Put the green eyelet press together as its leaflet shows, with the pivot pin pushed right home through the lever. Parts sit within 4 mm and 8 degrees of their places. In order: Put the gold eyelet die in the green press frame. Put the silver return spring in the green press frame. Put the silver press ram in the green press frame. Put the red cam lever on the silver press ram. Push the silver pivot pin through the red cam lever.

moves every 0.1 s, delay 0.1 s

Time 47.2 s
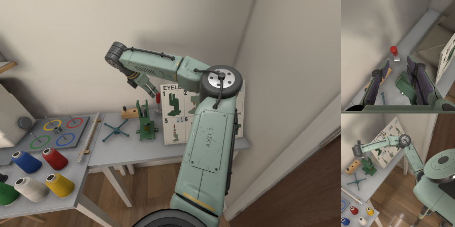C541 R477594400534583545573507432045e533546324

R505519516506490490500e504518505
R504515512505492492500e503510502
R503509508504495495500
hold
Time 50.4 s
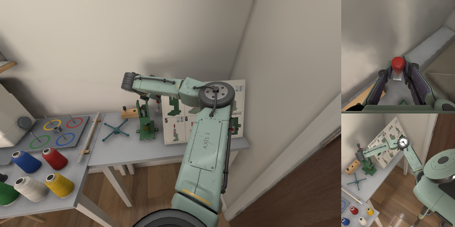C541 R484614414538571559584500446024e535559327

R498479497500498499500e500485496
R494467492501493498500
R488460486502488497500
R485456481502485496500e514489490
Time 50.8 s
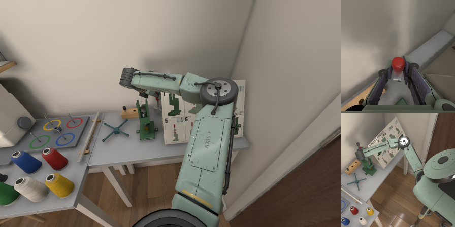C541 R483608413537571560586499448024e536554325

R484454479501483495500e516498492
R483454479501482495500e515498492
R482454478501482495500e512491490
R481455476501482495500e510497493
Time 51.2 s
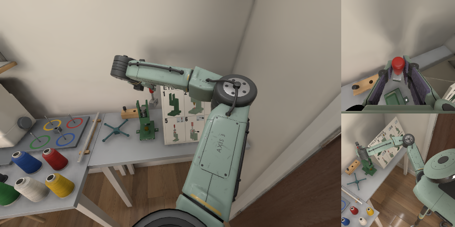C541 R477590405526568569595494470024e542550321

R481457474500482495500e508497494
R481460472498482496500e506490492
R480461470498482496500e504486491
R479464468497483497500e501486493
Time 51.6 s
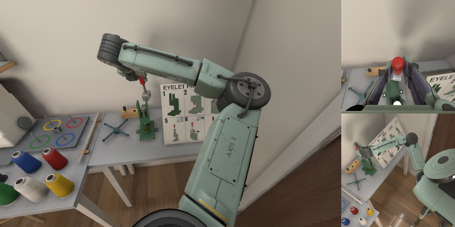C541 R468569392508567574599487501024e546547317

R480469469496484497500e498488495
R484476477497487497500e498491497
R489483484498491498500e498494498
R495491492
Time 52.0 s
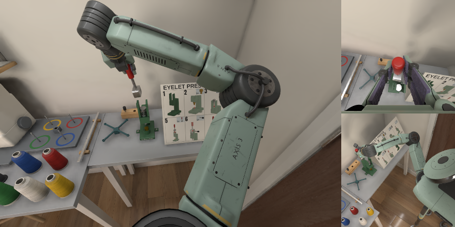C541 R460557381496570571596483522024e545542315

R498496498500499500500
hold
hold
hold
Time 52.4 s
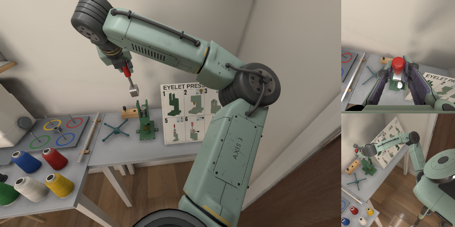C541 R458554378493572569594483528024e545541315

R506500493
R512501487
R516501483500499499500
R517502482
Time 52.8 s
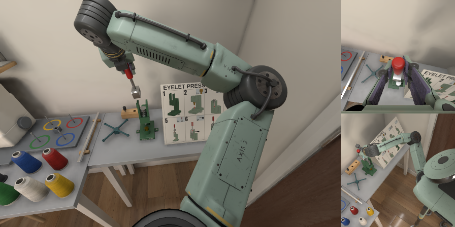C541 R461554374492571570594483528024e548542314

R512505487500500499500
R506506494
R501506498
R500506499
